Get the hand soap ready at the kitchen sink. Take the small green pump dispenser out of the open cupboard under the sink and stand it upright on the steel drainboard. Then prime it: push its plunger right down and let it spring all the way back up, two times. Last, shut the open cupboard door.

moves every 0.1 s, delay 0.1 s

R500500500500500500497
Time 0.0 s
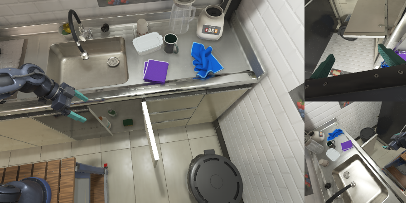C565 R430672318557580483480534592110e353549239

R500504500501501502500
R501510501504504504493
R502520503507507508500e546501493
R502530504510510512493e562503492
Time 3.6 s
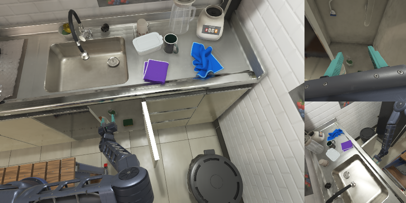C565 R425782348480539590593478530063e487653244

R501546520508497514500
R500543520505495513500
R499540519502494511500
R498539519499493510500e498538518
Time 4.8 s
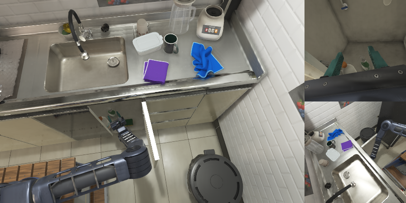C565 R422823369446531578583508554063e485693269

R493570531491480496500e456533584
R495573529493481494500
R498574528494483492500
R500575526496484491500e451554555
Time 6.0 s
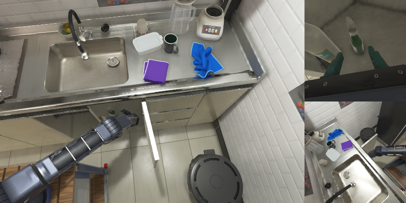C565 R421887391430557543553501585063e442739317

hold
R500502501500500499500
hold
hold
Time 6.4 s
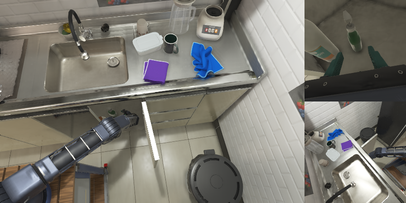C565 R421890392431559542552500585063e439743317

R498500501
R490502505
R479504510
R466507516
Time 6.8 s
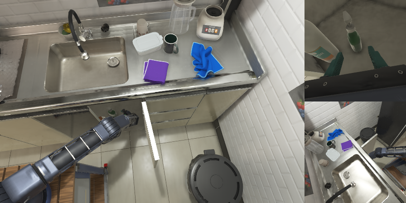C565 R420890393431559542552500585063e438743317

R458508521
R458509522e478510512
R461508521
R467508518
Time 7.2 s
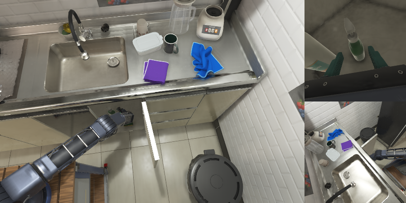C565 R408893399431559542552500585063e432745321

R470508516
R474507515
R477505513
R484503509
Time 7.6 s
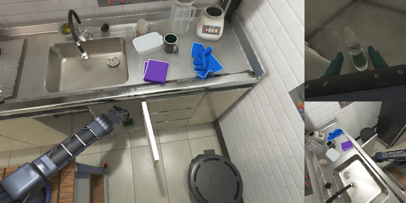C565 R399895404431559542552500585063e426749324

hold
R497501502
R500500500500500500460
hold
R500500500
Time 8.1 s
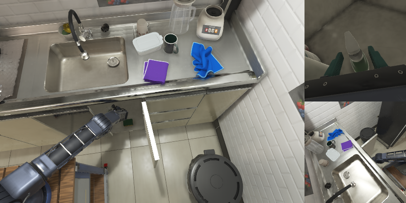C565 R396896406431559542552500585063e423750325

hold
hold
R500500500
R500499500
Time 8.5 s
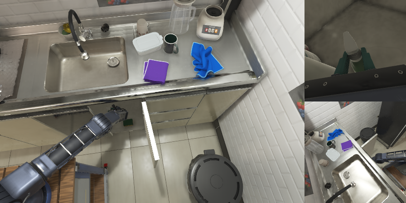C565 R396896406431559542552500585030e423750325

R501493499
R504486498500500500490
R511476494e523472501
R516471490e529467499
R515475491
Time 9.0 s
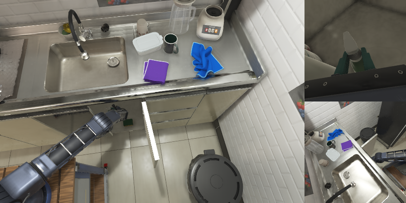C565 R396893405431559542552500585030e426746326

R510484494
hold
hold
hold
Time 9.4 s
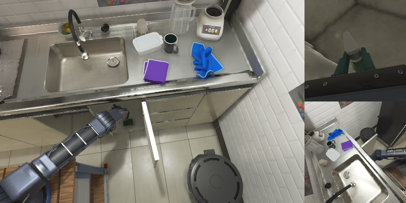C565 R400887403431559542552500585030e432739325

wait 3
R509490494500503500500
R519480488500505500500
R532466479500509500500
R539458474500511500500e556452472
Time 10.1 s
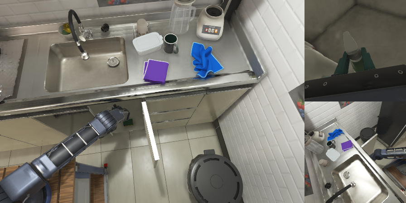C565 R402885402432559544554500584030e435737325

R543450469500513500500
R543446467500513500500
R539442465500512501500
R535440464501511501500e554443452
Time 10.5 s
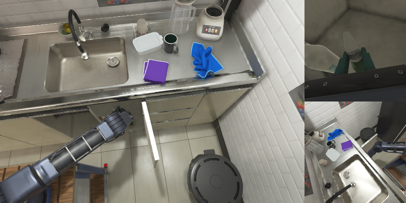C565 R415872393438559552564500576030e453721315

R530439463501510501500e551444448
R526437462500510500500e548444444
R520435462500509500500e542443443
R515434462500509500500e537443442
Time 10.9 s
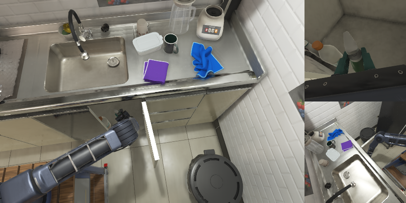C565 R425853382445559559573500568030e469703300

R511433461500508500500e532444442
R508433461500507501500e528445442
R507432461500506501500e524445441
R506432462500506500500
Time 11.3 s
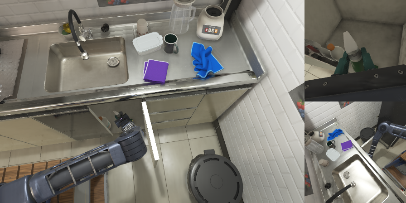C565 R429833370451559564579500561030e480686282

R506432462500506500500
R506432462500506500500e511444442
R507432463500507500500
R509432464500507500500
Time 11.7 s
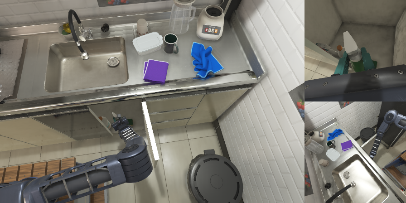C565 R431812359456560567583500555030e486668264

R510431466500507500500
R512430468500507501500e490432456
R514429471500507500500e484429459
R517429474500507500500e479428461
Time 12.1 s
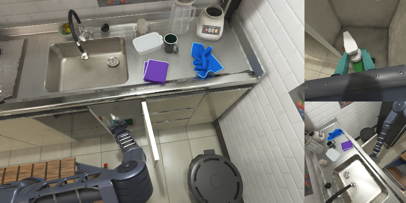C565 R434791348461560570587500549030e485649248

R520428477500507500500e474426466
R522428480500507500500e468425470
R524428483500507500500e463424475
R527428485500507500500e458424479
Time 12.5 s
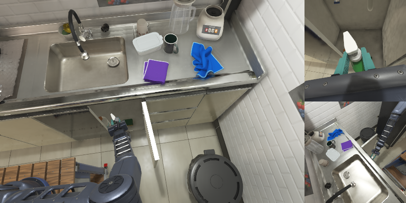C565 R440769340467560572591500542030e478626236

R529428489500507500500e453426484
R531428492500507500500e449428489
R533429495500507500500e446432493
R534430498500507500500e445437497
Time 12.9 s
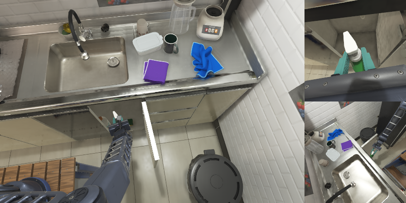C565 R449747336472561574594501535030e464603230

R536430501500507500500e445443500
R538431503500508500500
R540432505500508499500
R540432508500508499500
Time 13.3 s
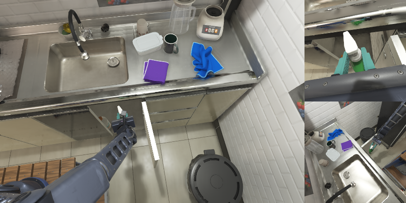C565 R460726336478561576596501527030e447584230

R541433510500507499500e455466506
R543434512500507500500
R545437516500508500500
R547440520501508500500
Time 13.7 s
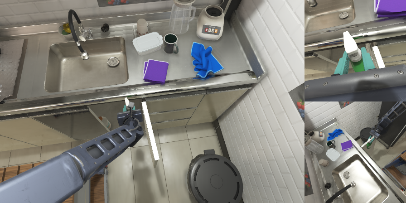C565 R472706338484562577598500520030e432572232

R549445526500509499500e483490512
R551449531501510499500e491496513
R553454537501511500500e499501516
R553460543501511500500e506505520
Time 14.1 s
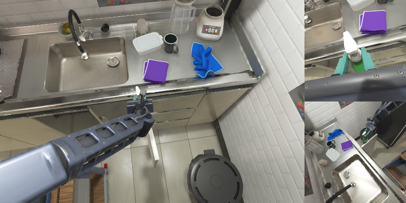C565 R487688346491562578599500511030e425568236

R554467548501512500500e513511525
R553474552501512499500e518515529
R553482555502512499500e522519533
R552488558502512500500e524523537
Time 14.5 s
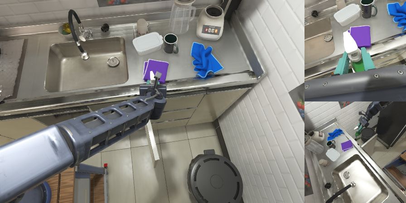C565 R504677359501561579600500499030e428570243

R551493560502512500500e525526542
R550496561501512500500e524529545
R549499561501511499500
R549500561501511500500
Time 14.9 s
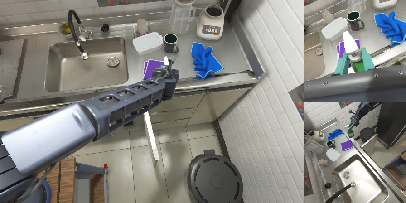C565 R520674378510560579599500487030e435577255

R548504560501513499500
R546508557502514500500
R540516550501512499500e516537548
R533524542e519539539
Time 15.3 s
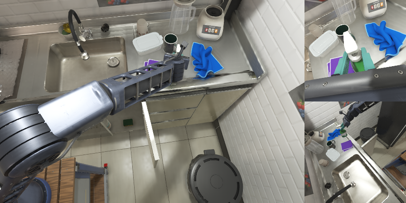C565 R534675396521560578597500474030e440587272

R526534532
R519540525
R514541517
R509536511
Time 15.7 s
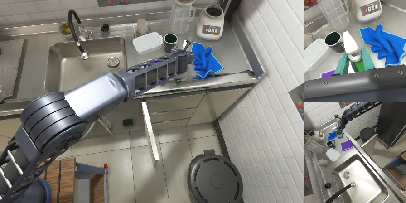C565 R544683408526559576595500468030e446599283

R504524506
hold
hold
hold
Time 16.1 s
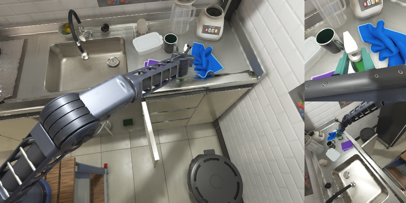C565 R546693411526559576595500468030e450605286

hold
R500500500
R500502499
R500504499
R500506499
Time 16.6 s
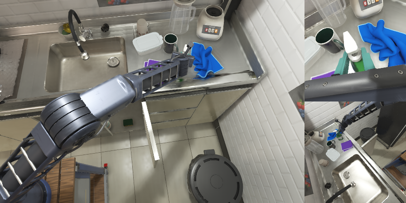C565 R546693411526559576595500468030e450606286

R500506500
R499506500
R500499500
hold
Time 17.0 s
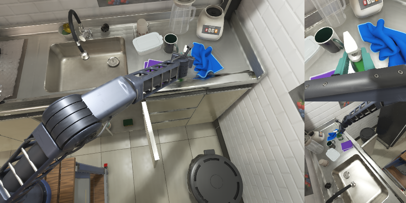C565 R546694411526559577595500468030e451606285

hold
hold
hold
hold
R499500500500500500519
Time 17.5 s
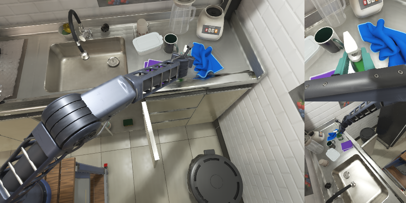C565 R546694411526559576595500468030e450606286

hold
hold
hold
hold
R499496496
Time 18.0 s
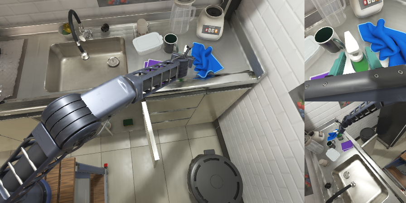C565 R546694411526559576595500468049e450606286

R497492490500500500495
R494486482
R492481477500500500460
R493471479500500500460
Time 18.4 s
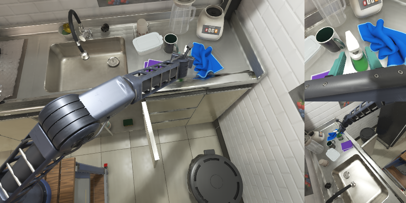C565 R545692409526559577595500468049e450604284

R496458487500500500460e483476490
R500458502500500500473
R504465515
R506481521
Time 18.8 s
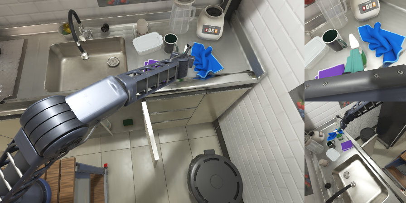C565 R544684404526559577595500468000e445596280

R507491521
R505498515
R503500509
hold
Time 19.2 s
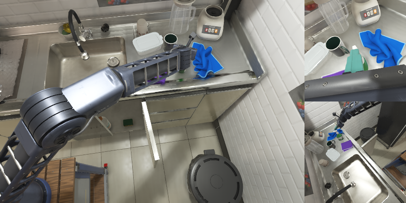C565 R546677410526559576595500468000e443598286

hold
hold
R500508500
R500516500
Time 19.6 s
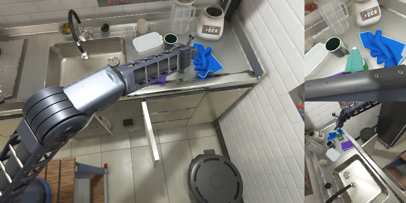C565 R546677411526559576595500468000e443599287

R500525500
R501527500e513512496
R501526499e513512496
R500528499
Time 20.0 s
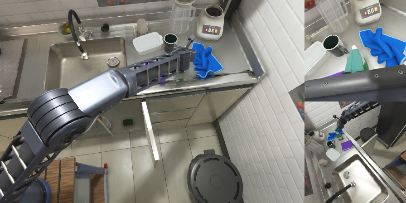C565 R546682411526558577595499468000e445601286

R499525500
hold
hold
hold
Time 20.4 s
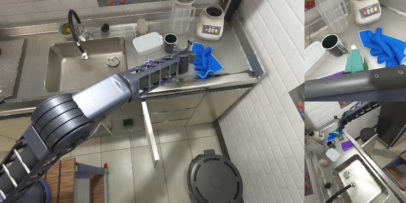C565 R546684410527556578595499468000e448602284

hold
hold
R501510501
R501498501
R500487501
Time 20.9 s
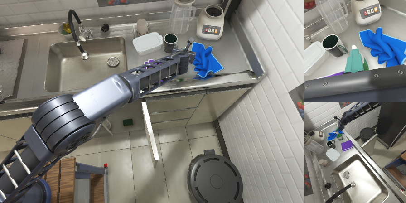C565 R546684411527556578595499468000e448602283

R499480501
R499484501
R500489500
R500501500e501501499
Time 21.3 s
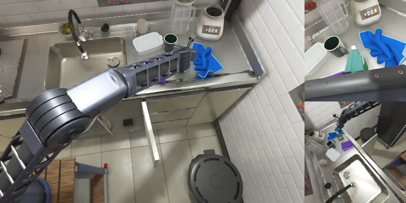C565 R546679411526558577595500468000e444600286

R500513499
R500522500
R500526500
R500526500
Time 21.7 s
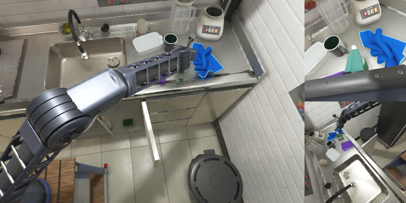C565 R546680411526559577595500468000e445601286

R499528500
R500525500
R500522500
hold
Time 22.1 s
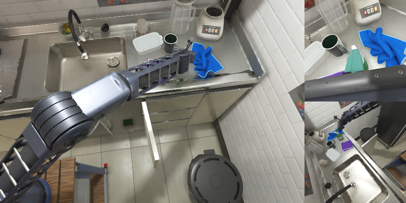C565 R546684411527557578595499468000e447602285

hold
hold
R499509501
R499496501e492497509
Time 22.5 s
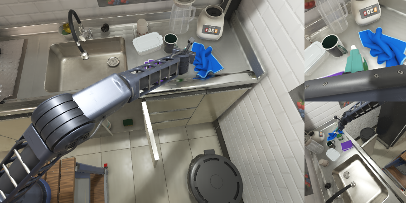C565 R546684410527556578595499468000e448602284

R499483502
R499474499
R495476485
R489480468499499501500
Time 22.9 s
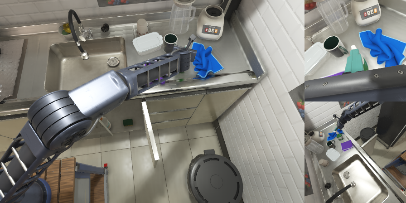C565 R546680411526558577595500468000e445600285

R485491451500494500500e498472457
R483503440500488500500e508478446
R485516436500484500500e517488443
R488527435500483500500e520496446
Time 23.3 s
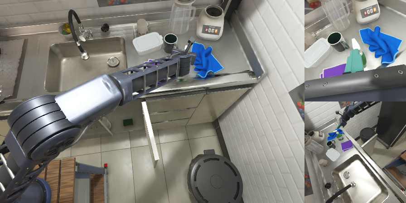C565 R542676399523559578596500472000e443592276

R492538436499485501500e523503452
R495545438500487501500
R497548439500489501500
R498549440500490500500
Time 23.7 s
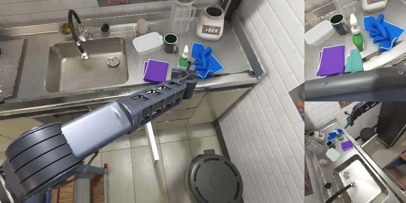C565 R540685379510559580599500488000e450592260

R498549440500490500500e522514463
R498549440500490500500e522517464
R498550440500491500500e523519464
R498548441500491500500e521519466
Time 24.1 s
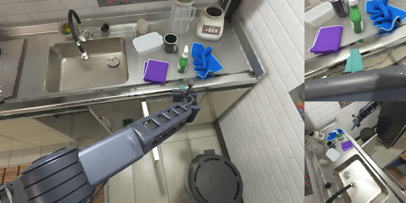C565 R539701361501559581600500498000e457596249

R497549440500490500500e521520467
R496548439499490500500e520521468
R494547438500489500500e519522469
R493546438500488500500e518522469
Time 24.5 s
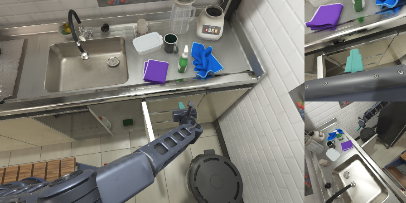C565 R538716342493559581600500509000e463602238

R491545437500488500500e517522470
R489544437499487500500e516523471
R487542436499486500500e514522472
R486542435499485501500e514523473
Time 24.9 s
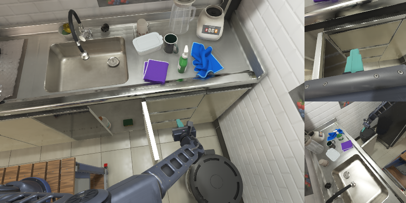C565 R536730323483559579598499521000e469609228

R485541435500485501500e513523474
R483542435500485501500e513524475
R477541441500487500500e510520478
R469541448500489500500e506513491
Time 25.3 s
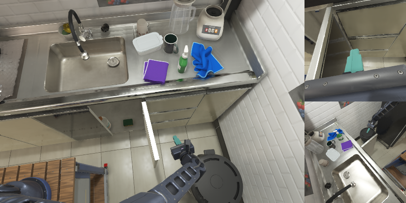C565 R532743303471559575593500536000e473616220

R459538461500492500500e502505496
R452535472e500500496
R450526481e497496492
R451517486e494492489
